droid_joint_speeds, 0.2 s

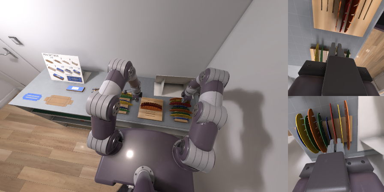R joints 12 56 8 87 0 29 -102, 501 -282 113, -1 0 -100, 100 0 -1, 10. L joints -8 35 34 90 0 21 -82, 441 134 125, 0 0 -100, -100 1 0, 8. Torso joints 890. Base. Camera 14 9 873, 54 8 -84, 15 -99 0

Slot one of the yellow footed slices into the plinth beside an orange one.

[0.00, 0.00, 0.00, 0.00, 0.00, 0.00, 0.00, 0.89, 0.63, -0.05, 0.05, 0.09, 0.05, -0.09, -0.68, 0.90, 0.000, 0.000, 0.000, 0.00]
